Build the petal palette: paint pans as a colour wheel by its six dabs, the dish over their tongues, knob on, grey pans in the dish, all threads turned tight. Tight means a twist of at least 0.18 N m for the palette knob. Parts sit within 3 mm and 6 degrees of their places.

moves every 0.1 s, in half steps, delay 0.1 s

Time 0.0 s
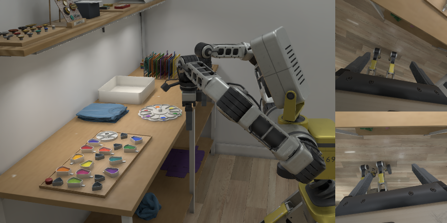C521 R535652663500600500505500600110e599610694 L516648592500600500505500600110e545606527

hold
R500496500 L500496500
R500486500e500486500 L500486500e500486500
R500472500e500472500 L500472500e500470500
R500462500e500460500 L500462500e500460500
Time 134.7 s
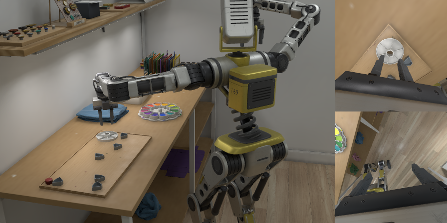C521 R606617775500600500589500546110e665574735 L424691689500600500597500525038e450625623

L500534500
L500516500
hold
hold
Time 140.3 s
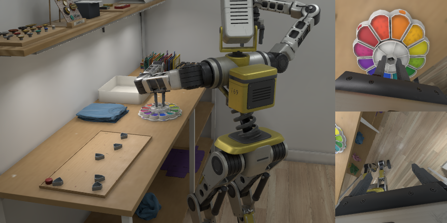C521 R606617775500600500589500546110e665574735 L485697769501600499598499519027e471643699

L500514500
L500514500
L500512500
L500508500
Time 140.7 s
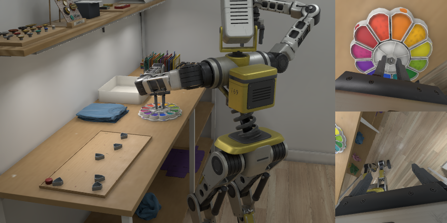C521 R606617775500600500589500546110e665574735 L485700769501600499598500519027e472644699

L500504500
L500504500
hold
hold
L500504500498500498510
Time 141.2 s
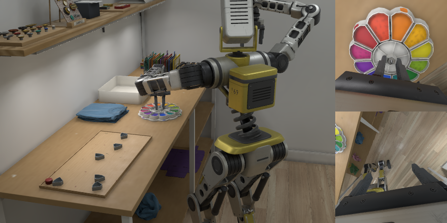C521 R606617775500600500589500546110e665574735 L485701769500600500598500519027e472644699

L500504500498500498508
hold
hold
L500488500
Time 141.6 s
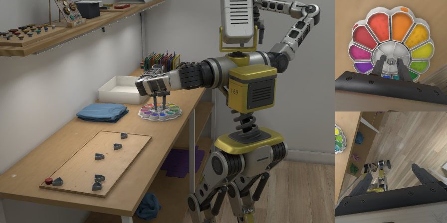C521 R606617775500600500589500546110e665574735 L485701769501600499598499519035e472645699

L500466500
L493442489502496502500
L484424471502490502500
L468430446500484502503
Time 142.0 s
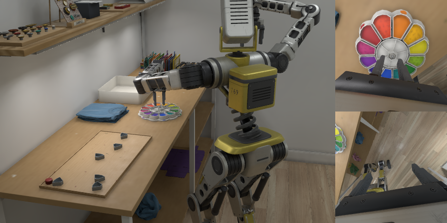C521 R606617775500600500589500546110e665574735 L484690767500600500597500523035e468641697

L452452418500482504500e439486429
L441476400500482504500e434492407
L438492391500480504500e441496398
L438500391498478504500e450496390
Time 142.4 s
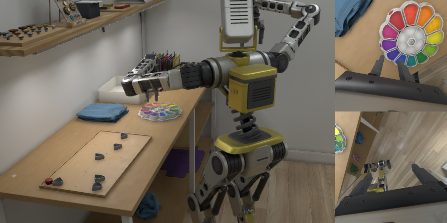C521 R606617775500600500589500546110e665574735 L472683746497600500593503536038e455639678

L438504391500478504500
L436502391500478504500
L436500391500478504500
L437500393500476504500
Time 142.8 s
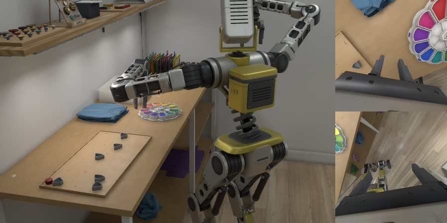C521 R606617775500600500589500546110e665574735 L458683722494600500586506552038e448636652

L437502393502474504500
L438502391502474504500
L438500391502476504500
L437500393502476504500
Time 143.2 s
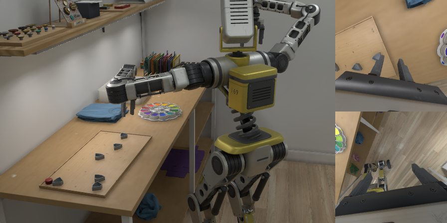C521 R606617775500600500589500546110e665574735 L445683699490600500574507567038e449627626

L437500393502474506500
L437500393502474506500
L437500393504474504500e545446425
L437498393504474504500e549450433
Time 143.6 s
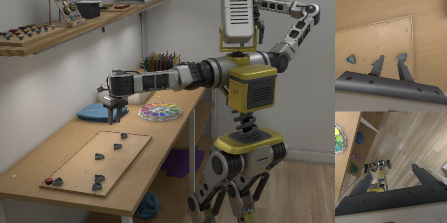C521 R606617775500600500589500546110e665574735 L431683675486599500559508580038e458613607

L438498391504474504500e548454445
L438500391504474506500e545462455
L437500393504476506500
L437500393504476504500
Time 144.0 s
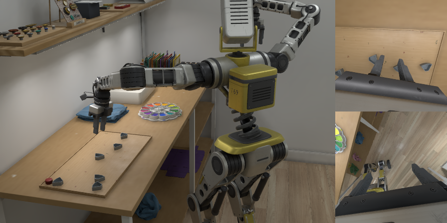C521 R606617775500600500589500546110e665574735 L418683651483598500542507590038e468605597

L437500393504476504500
L437500393504476506500
L437500393506478506500
L437500393506478504500
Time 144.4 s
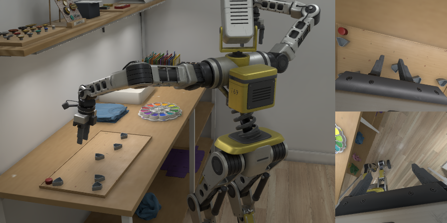C521 R606617775500600500589500546110e665574735 L404683627479598500525505597038e473602593

L437500393504480504500
L437506395504480504500
L439518397504480504500
L445532404504482504500
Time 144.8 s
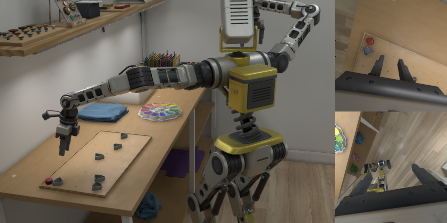C521 R606617775500600500589500546110e665574735 L391685604476597501510502600038e471607593

L452546418504486504500
L464548439502490502500
L477538462500492502500
L487524481
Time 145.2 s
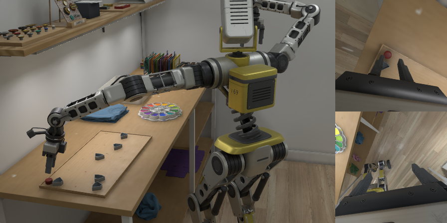C521 R606617775500600500589500546110e665574735 L383694590474597501501500600038e464617599

L495512492
hold
hold
hold
L500500500
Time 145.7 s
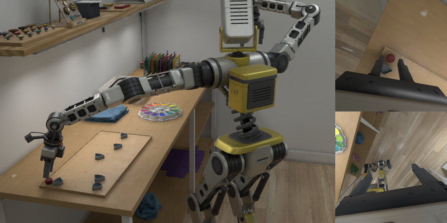C521 R606617775500600500589500546110e665574735 L382696589474597500500500600038e463618600

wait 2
L502516500
L502534500
L500538502
L500532500
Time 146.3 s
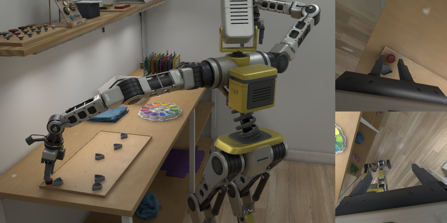C521 R606617775500600500589500546110e665574735 L382700589474597500500500600038e462620601

L500518500
L500506500500500500482
hold
hold
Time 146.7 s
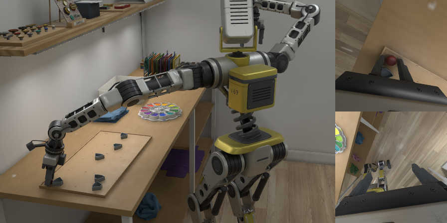C521 R606617775500600500589500546110e665574735 L382704589474597500501500600026e461621602

hold
L500498500500500500493
L500480500
L502460500
L506440504500498500500
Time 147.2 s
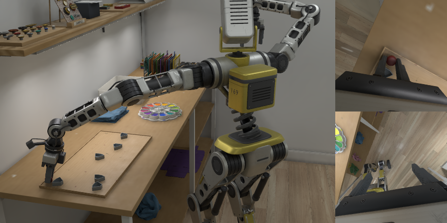C521 R606617775500600500589500546110e665574735 L382699589474597500501500600026e463619601

L509426515500496500500
L523424542500496500500
L539434571502496500500
L552458592502496500500
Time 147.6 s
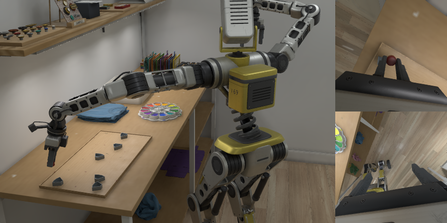C521 R606617775500600500589500546110e665574735 L387684598474597499498500600026e470608594

L559484602500494500500e527460486
L561498607500494498500e517474493
L561502607502494498500e508478501
L563502607502494498500
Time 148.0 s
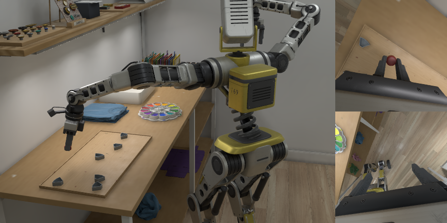C521 R606617775500600500589500546110e665574735 L400682621474597498493501600026e474601592

L563502607502494500500
L563502607502494500500
L563502607500494498500
L561502607500492498500
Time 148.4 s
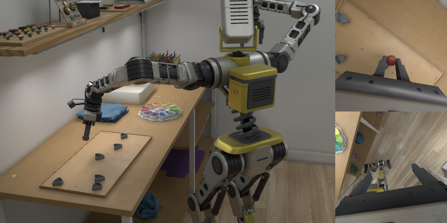C521 R606617775500600500589500546110e665574735 L414682644474597497489500599026e471599596

L561500605502492500500
L561500605502492500500
L561500605500492500500
L561502605500494498500
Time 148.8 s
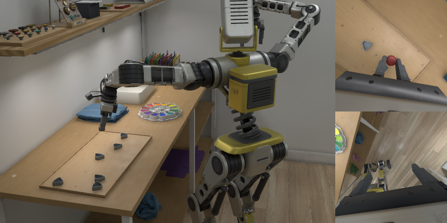C521 R606617775500600500589500546110e665574735 L427682667474596495483500599026e462607604

L561502605500494498500
L561500605500492500500
L561500607500492500500
L561500607500492500500e466582608
